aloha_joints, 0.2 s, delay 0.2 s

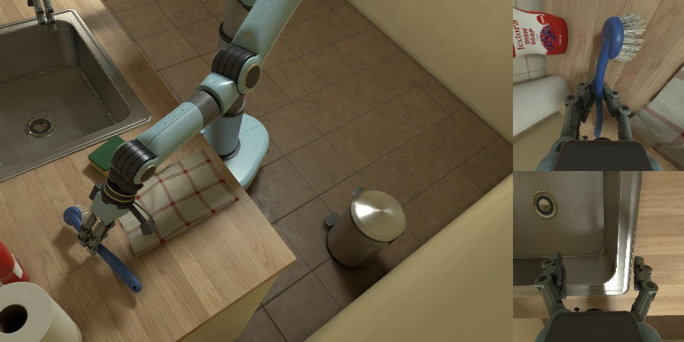R joints 31 0 88 0 -108 0, 554 -242 52, 16 0 -99, 0 -100 0, 104. L joints 51 21 38 17 -56 -90, 721 486 41, 56 11 -82, -78 -27 -57, 10. Torso joints 546. Camera 747 888 900, -43 -36 -83, -80 58 17
[0.895, 0.368, 0.657, 0.299, -0.970, -1.570, 0.09, 0.536, 0.002, 1.533, 0.001, -1.892, 0.000, 1.00, 0.546]

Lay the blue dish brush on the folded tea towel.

[0.857, 0.386, 0.800, 0.304, -1.075, -1.536, 0.00, 0.536, 0.002, 1.533, 0.001, -1.892, 0.000, 1.00, 0.546]
